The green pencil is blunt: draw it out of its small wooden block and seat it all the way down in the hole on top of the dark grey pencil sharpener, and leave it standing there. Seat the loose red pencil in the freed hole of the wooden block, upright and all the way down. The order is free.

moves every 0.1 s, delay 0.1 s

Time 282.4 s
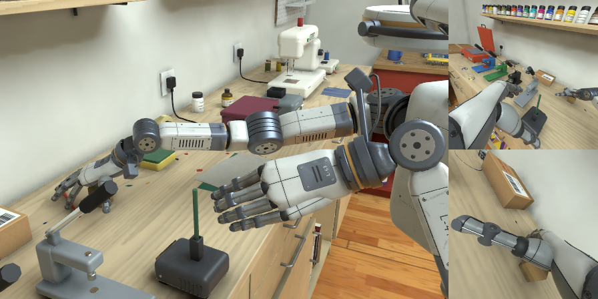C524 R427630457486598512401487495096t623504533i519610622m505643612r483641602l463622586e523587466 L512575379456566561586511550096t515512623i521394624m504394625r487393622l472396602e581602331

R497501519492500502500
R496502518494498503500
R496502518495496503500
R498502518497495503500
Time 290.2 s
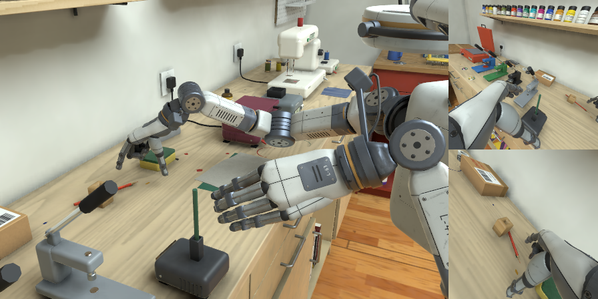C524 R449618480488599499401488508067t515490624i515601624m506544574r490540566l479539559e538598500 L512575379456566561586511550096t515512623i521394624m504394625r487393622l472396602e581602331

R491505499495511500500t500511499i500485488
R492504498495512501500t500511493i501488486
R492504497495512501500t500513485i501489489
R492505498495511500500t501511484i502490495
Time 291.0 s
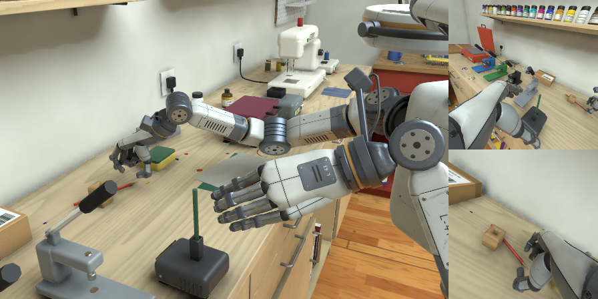C524 R441622478484598487411492546018t517523607i517569608m506544574r490540566l479539559e532599490 L512575379456566561586511550096t515512623i521394624m504394625r487393622l472396602e581602331

R492505498495511501500t500505498i501492497m500500498r500501498l500501499
R492504498495511500500t500501500i500498500m501500500r500501500l501500500
R492504498495511500500t501501500m500500501
R492505497495511500500t501502501m500500501r500500501l500500501
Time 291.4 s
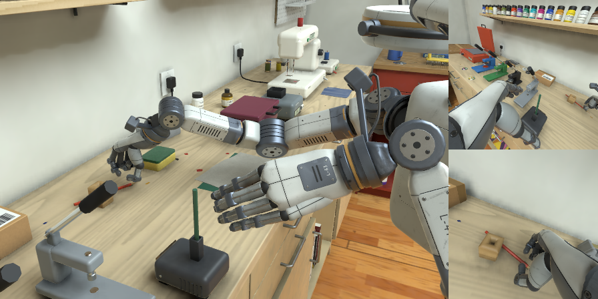C524 R438624477482597483419495559012t517527606i518564607m506543574r490541566l479539559e531599486 L512575379456566561586511550096t515512623i521394624m504394625r487393622l472396602e581602331

R492505497495511500500t501506498i501493497m500500499r500500499l500500499
R493505498495511501500t500502500i499500500m500500499r500499500l500500501
R494504498496510501500i500501501m500500501l501500500
R496502499497506500500m500500501
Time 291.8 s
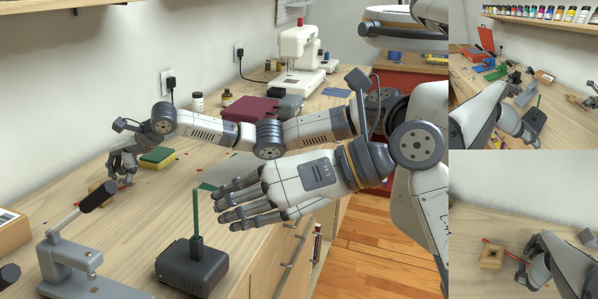C524 R434626476477595479430499571008t518530605i518563607m506543573r490540566l479539560e528597481 L512575379456566561586511550096t515512623i521394624m504394625r487393622l472396602e581602331

R498501499
R499501500500501500500
hold
hold
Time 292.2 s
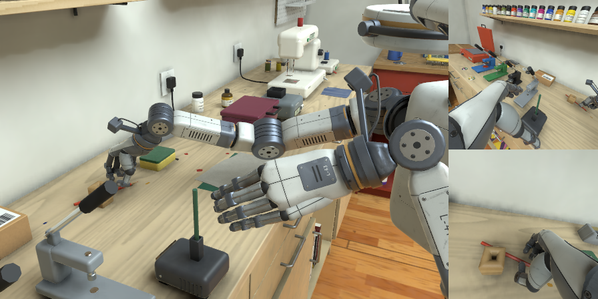C524 R433627476476595478433500574010t517529606i518565608m506543574r490540566l479539560e527596479 L512575379456566561586511550096t515512623i521394624m504394625r487393622l472396602e581602331

hold
R500501501
R499503502
R498505502500501500500
R498505502
R499505501
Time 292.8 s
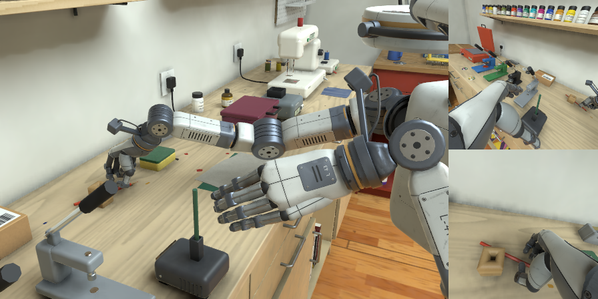C524 R433628476476595479433500575010t517529606i518565608m506543574r490540566l479539560e527596478 L512575379456566561586511550096t515512623i521394624m504394625r487393622l472396602e581602331

R500505500
R500506500
R500506500
R500506500
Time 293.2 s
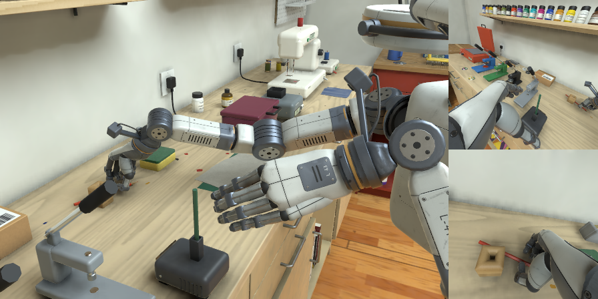C524 R433630477476595479434500575010t517529606i518565608m506543574r490540566l479539560e528597478 L512575379456566561586511550096t515512623i521394624m504394625r487393622l472396602e581602331

R500506500
R500506500
R500500500
hold
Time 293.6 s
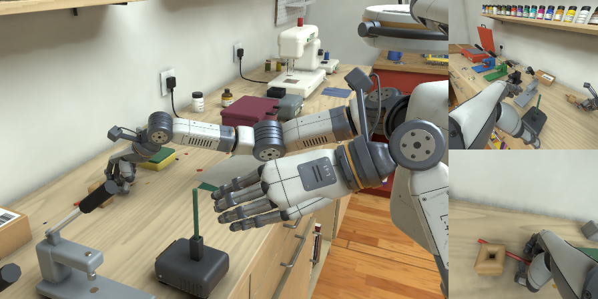C524 R433632477476595479434500575010t517529606i518564608m506543574r490540566l479539560e528597478 L512575379456566561586511550096t515512623i521394624m504394625r487393622l472396602e581602331

Ri499501500
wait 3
Rt500503500i500497500
Rt500505500i501495500
hold
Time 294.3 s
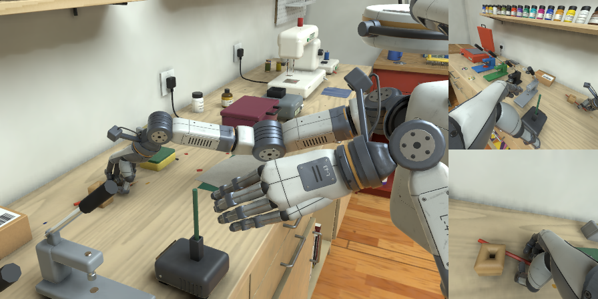C524 R433632477476595479434500575008t517530606i518564608m506543574r490540566l479539560e528597478 L512575379456566561586511550096t515512623i521394624m504394625r487393622l472396602e581602331

Ri501495500
Ri500495500
Rt500501500i500495500
Rt500502500i500495500
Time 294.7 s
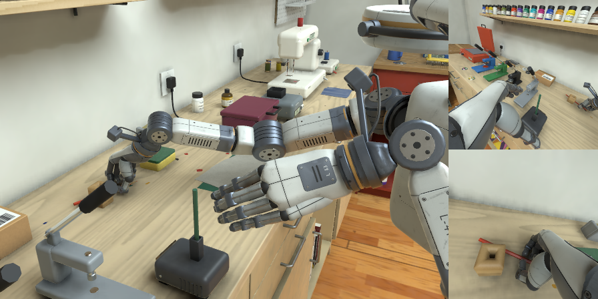C524 R433632477476595479434500575001t517534606i518557608m506543574r490540566l479539560e528597478 L512575379456566561586511550096t515512623i521394624m504394625r487393622l472396602e581602331

Rt500503500i501495500
Rt500501500i500499500
Rt500501499i500499499m500500499r500501499l500500499
R500501500i500499498m500500497r500500497l500500498
R500502500t500502499i500497499l500500497
Rm500500497r500500497
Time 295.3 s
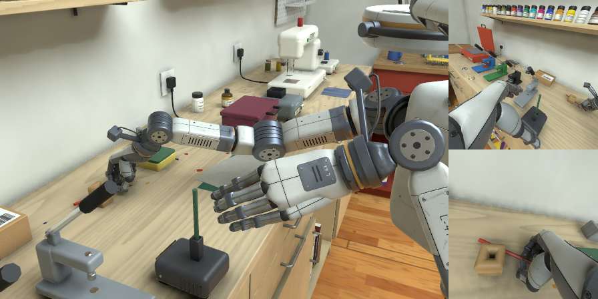C524 R433632477476595479434500575000t517535606i519555608m507543572r490540564l479539558e528597478 L512575379456566561586511550096t515512623i521394624m504394625r487393622l472396602e581602331

R501502500m500500497l500501498
Rr500501498
Rm500500498l500501499
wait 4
R499498501
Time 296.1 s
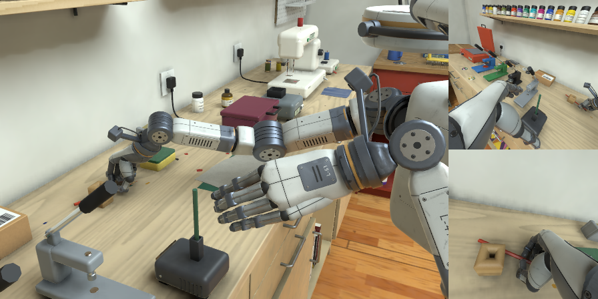C524 R433632477476595479434500575000t517535606i519554608m507544569r490541561l478540555e528597478 L512575379456566561586511550096t515512623i521394624m504394625r487393622l472396602e581602331

R498494502
R498487504
R498480506
R499472509502498500500
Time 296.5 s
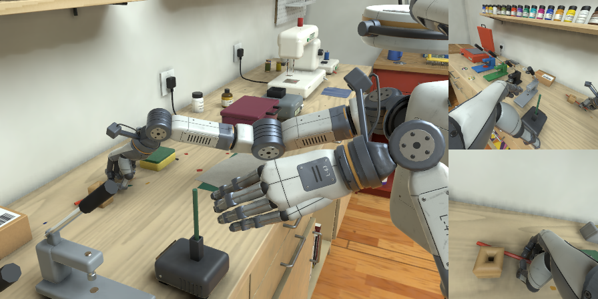C524 R432629478476595479434500575000t517535606i519554608m507543568r490541561l478540555e527595478 L512575379456566561586511550096t515512623i521394624m504394625r487393622l472396602e581602331

R501466510505494499500
R505461508509489497500
R510460503512484496500
R514466498515481495500
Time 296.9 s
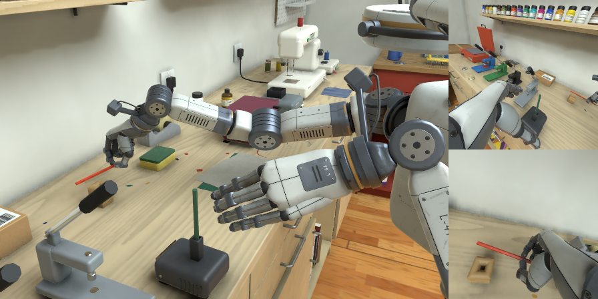C524 R433615482480597484427496569000t517535606i519554608m507543568r490541561l478540555e526589480 L512575379456566561586511550096t515512623i521394624m504394625r487393622l472396602e581602331

R516473495516480495500
R516477493516480495500
R517477493516480495500
R517477492516480495500
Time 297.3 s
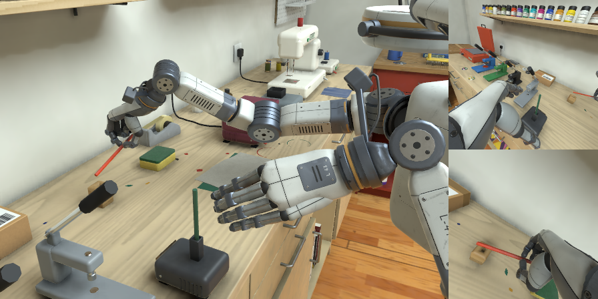C524 R440602480490599503410490543000t517535606i519554608m507543568r490541561l478540555e526586483 L512575379456566561586511550096t515512623i521394624m504394625r487393622l472396602e581602331

R517478492516480495500
R517478492516480495500
R516478492516480495500
R512481492516480497500
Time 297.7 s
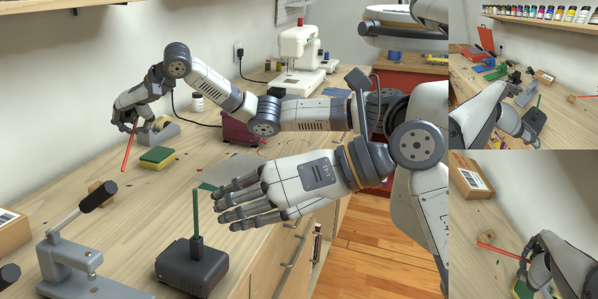C524 R447592477494597524401491512000t517535606i519554608m507543568r490541561l478540555e526583485 L512575379456566561586511550096t515512623i521394624m504394625r487393622l472396602e581602331

R507484491516480500500
R501489490516480503500
R495493489515480505500
R489497489514480508500
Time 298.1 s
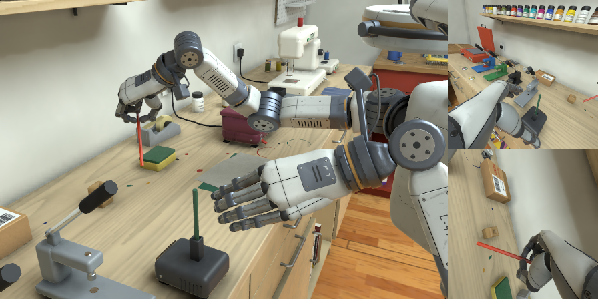C524 R450585474484588544402493479000t517535606i519554608m507543568r490541561l478540555e526582487 L512575379456566561586511550096t515512623i521394624m504394625r487393622l472396602e581602331

R485499489514480510500
R483501489513480511500e505505511
R482502490513481511500
R482501490513481511500
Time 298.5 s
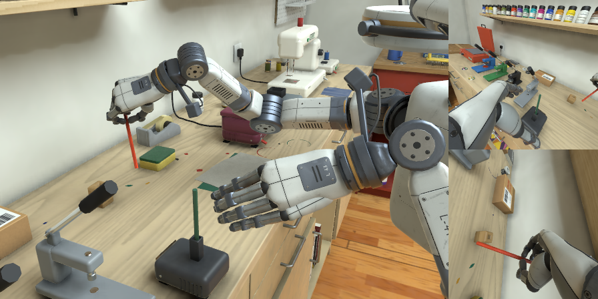C524 R442584469455571554417489445000t517535606i519554608m507543568r490541561l478540555e529584491 L512575379456566561586511550096t515512623i521394624m504394625r487393622l472396602e581602331

R482502490512481511500
R482502491512480511500
R482502491513480511500
R482502491513481512500
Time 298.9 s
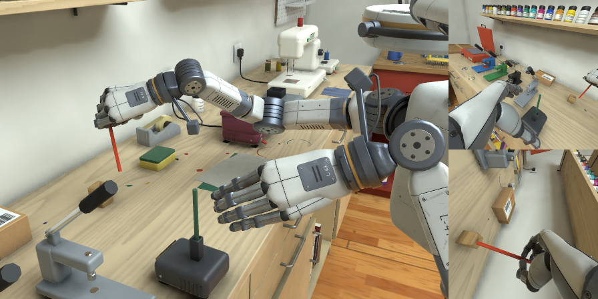C524 R434584465433555550436490424000t517535606i519554608m507543568r490541561l478540555e530586494 L512575379456566561586511550096t515512623i521394624m504394625r487393622l472396602e581602331

R483504491512482511500
R488508494508488507500
R494510498504494503500
R499508499501497501500
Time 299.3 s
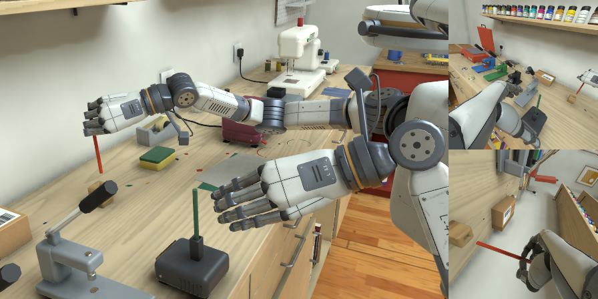C524 R427585461415537538458497410000t517535606i519554608m507543568r490541561l478540555e531588495 L512575379456566561586511550096t515512623i521394624m504394625r487393622l472396602e581602331

R500504500
hold
hold
hold
R500505500499500501500
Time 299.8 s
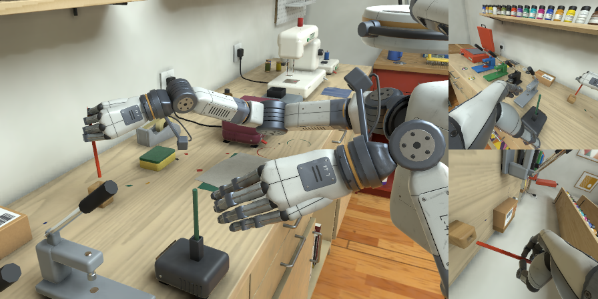C524 R426587461414535536460497408000t517535606i519554608m507543568r490541561l478540555e532588496 L512575379456566561586511550096t515512623i521394624m504394625r487393622l472396602e581602331

R500510500498500502500
R500511500498500502500
R500507500499500502500
R500504500
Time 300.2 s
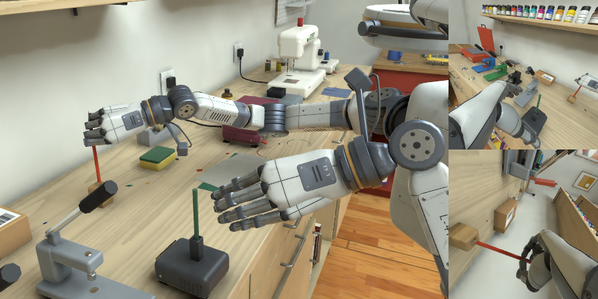C524 R426591461413534536460494408000t517535606i519554608m507543568r490541561l478540555e533591496 L512575379456566561586511550096t515512623i521394624m504394625r487393622l472396602e581602331

hold
R500501500
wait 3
R500501499
R500502499
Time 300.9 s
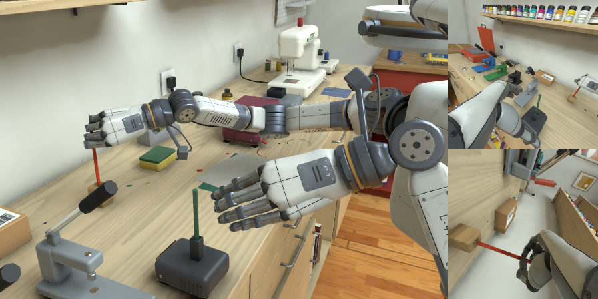C524 R426592461413534536460494408000t517535606i519554608m507543568r490541561l478540555e533591497 L512575379456566561586511550096t515512623i521394624m504394625r487393622l472396602e581602331

R501503500
R501503500
R500502500
hold
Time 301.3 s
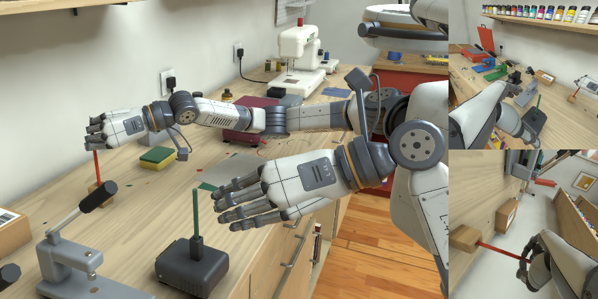C524 R426593461413534535460494408000t517535606i519554608m507543568r490541561l478540555e533592497 L512575379456566561586511550096t515512623i521394624m504394625r487393622l472396602e581602331

R500502500
R500503500
R500503500
R500504500
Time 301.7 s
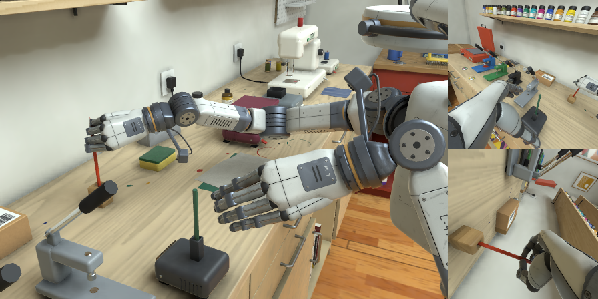C524 R426594460413534535460494408000t517535606i519554608m507543568r490541561l478540555e533592497 L512575379456566561586511550096t515512623i521394624m504394625r487393622l472396602e581602331

R500506500
R500506500
R500506500
R499506500
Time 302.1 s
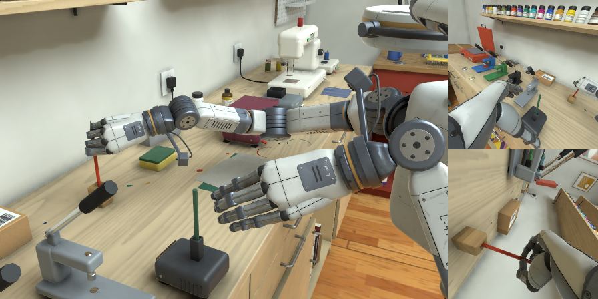C524 R426596460413533535460494408000t517535606i519554608m507543568r490541561l478540555e534594497 L512575379456566561586511550096t515512623i521394624m504394625r487393622l472396602e581602331

R499506500
R500505500500501500500
R500505500
R500506500
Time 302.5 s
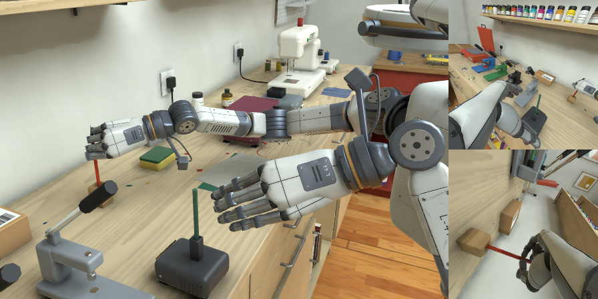C524 R426598460413534536460494409000t517535606i519554608m507543568r490541561l478540555e534594496 L512575379456566561586511550096t515512623i521394624m504394625r487393622l472396602e581602331

R500506500
R500505500
R500505500
R500506500
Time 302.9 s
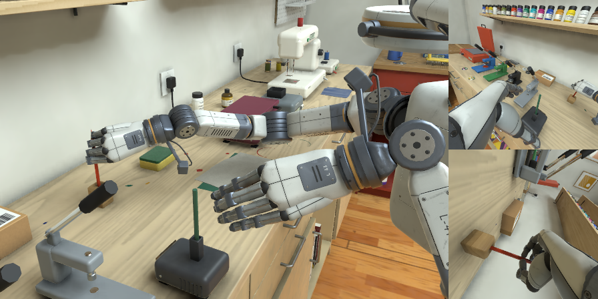C524 R426601460413533536460494409000t517535606i519554608m507543568r490541561l478540555e534596496 L512575379456566561586511550096t515512623i521394624m504394625r487393622l472396602e581602331

R500506500
R500506500
R500505500
R500505500
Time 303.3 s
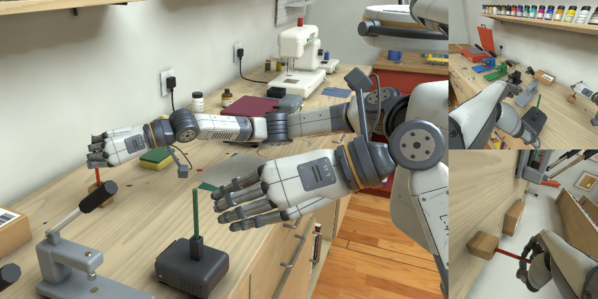C524 R426603460413534536460494409000t517535606i519554608m507543568r490541561l478540555e535597496 L512575379456566561586511550096t515512623i521394624m504394625r487393622l472396602e581602331

R500504500
hold
R500500500
hold
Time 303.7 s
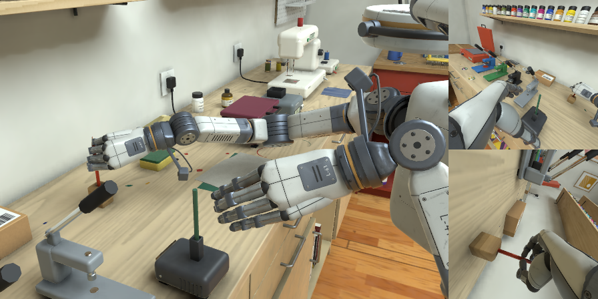C524 R426605460413534536460494409000t517535606i519554608m507543568r490541561l478540555e535597496 L512575379456566561586511550096t515512623i521394624m504394625r487393622l472396602e581602331

Rt502502499i501497498r500501499
hold
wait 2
Rt500501500i500498499
Rt499500500i500499500
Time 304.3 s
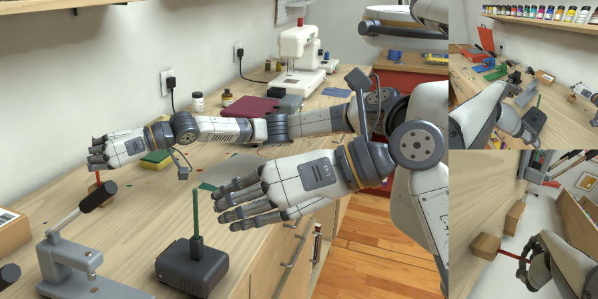C524 R426604460413534536460494409000t518535606i519554608m507543568r490542561l478540555e535597496 L512575379456566561586511550096t515512623i521394624m504394625r487393622l472396602e581602331

Rt500498500i500502500
Rt500496500i500504500
Rt500491500i499512500m500500501r500500501l500500501
Rt499487501i498517500m500500503r500499503l500499502
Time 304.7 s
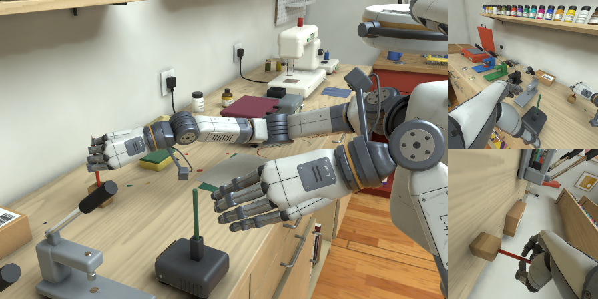C524 R426604460413534536460494409006t518530606i519559608m507543569r490541561l478540555e535597496 L512575379456566561586511550096t515512623i521394624m504394625r487393622l472396602e581602331

Rt499490501m500500504r500498503l501499503
Rt499495500m500500504r500499503
Rl500500502
Rr500500502
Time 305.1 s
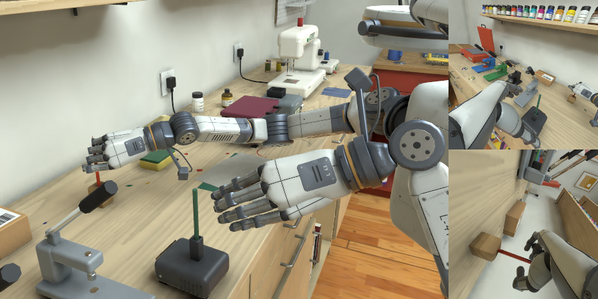C524 R426604460413534536460494409022t517521607i517573608m507543573r490540565l479539559e535597496 L512575379456566561586511550096t515512623i521394624m504394625r487393622l472396602e581602331

Rm500500501l500500501
hold
R503498500i499500500
R509496498
R516493497
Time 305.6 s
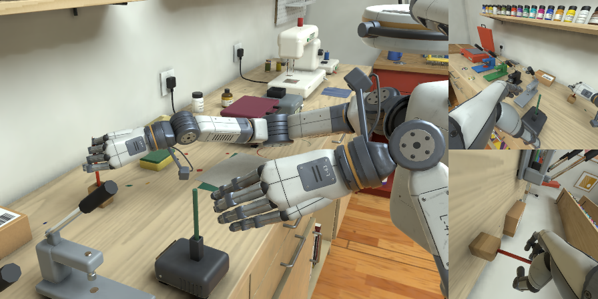C524 R427604460413534536460494409022t517521606i517573608m507543574r490540566l479539559e535597496 L512575379456566561586511550096t515512623i521394624m504394625r487393622l472396602e581602331

R523488497
R530483499
R534478505
R535476509
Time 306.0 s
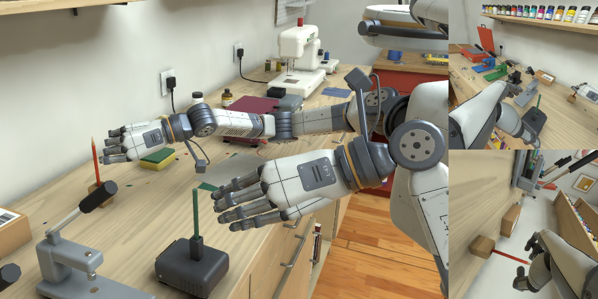C524 R438598459413533536460494409022t516521606i516573608m507543574r490540566l479539559e539597502 L512575379456566561586511550096t515512623i521394624m504394625r487393622l472396602e581602331

R532477511
R526481510
R520485508
R513490505
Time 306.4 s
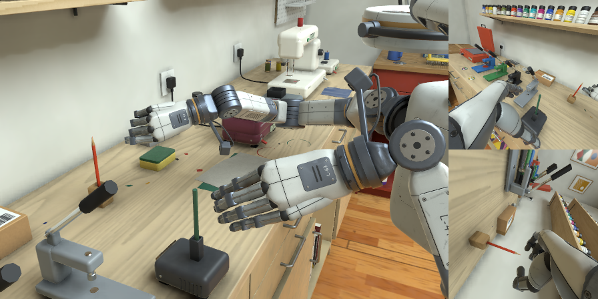C524 R451589463413534536460494409022t516521606i516573608m507543574r490540566l479539559e546592513 L512575379456566561586511550096t515512623i521394624m504394625r487393622l472396602e581602331

R506496502
hold
hold
hold
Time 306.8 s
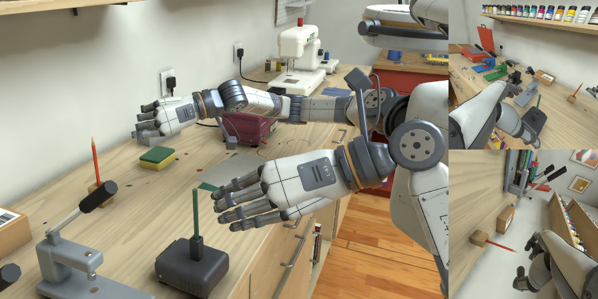C524 R454587464413534536460494409022t516521606i516573608m507543574r490540566l479539559e548589515 L512575379456566561586511550096t515512623i521394624m504394625r487393622l472396602e581602331

hold
hold
hold
hold
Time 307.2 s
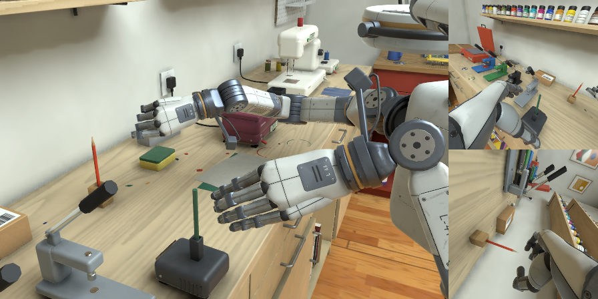C524 R454587464413534536460494409022t516521606i516573608m507543574r490540566l479539559e548589515 L512575379456566561586511550096t515512623i521394624m504394625r487393622l472396602e581602331

hold
hold
hold
hold
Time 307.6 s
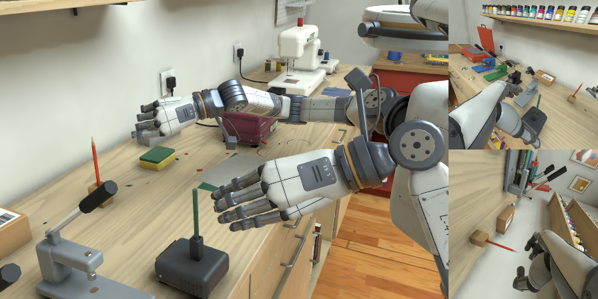C524 R454587464413534536460494409022t516521606i516573608m507543574r490540566l479539559e548589515 L512575379456566561586511550096t515512623i521394624m504394625r487393622l472396602e581602331

done
